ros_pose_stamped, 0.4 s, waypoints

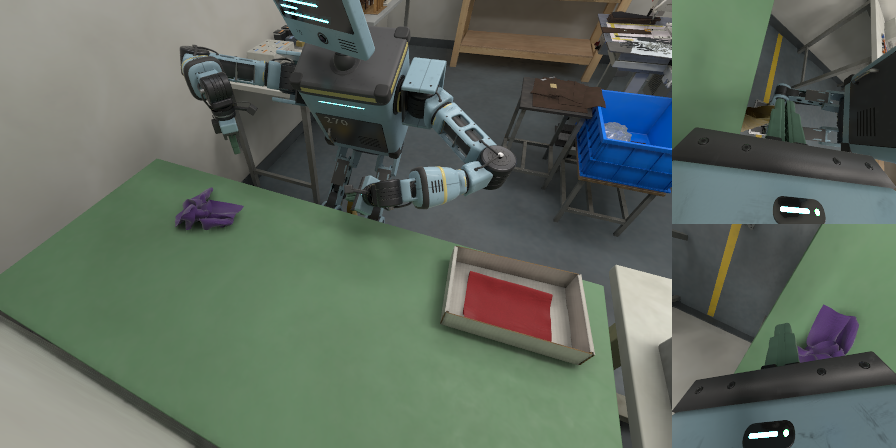R 440 -267 163, 0 -1 -100, 71 71 -1, 0. L 394 121 37, -35 -71 -61, -86 0 50, 2. Base. Camera 1106 431 751, -60 -31 -73, -41 91 -5
right_pose: {position: {x: 0.4404, y: -0.2675, z: 0.1633}, orientation: {x: 0.381, y: 0.924, z: -0.005, w: 0.003}}
right_gripper: {position: 0.0000}
left_pose: {position: {x: 0.3942, y: 0.1207, z: 0.0375}, orientation: {x: 0.702, y: -0.560, z: 0.091, w: 0.430}}
left_gripper: {position: 0.0017}
base: {forward: 0.0000, left: 0.0000, turn_left: 0.000}

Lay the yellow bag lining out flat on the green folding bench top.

right_pose: {position: {x: 0.4402, y: -0.2676, z: 0.1632}, orientation: {x: 0.381, y: 0.924, z: -0.004, w: 0.002}}
right_gripper: {position: 0.0014}
left_pose: {position: {x: 0.5031, y: 0.1220, z: 0.0324}, orientation: {x: 0.708, y: -0.539, z: 0.061, w: 0.453}}
left_gripper: {position: 0.0000}
base: {forward: 0.0000, left: 0.0002, turn_left: 0.000}
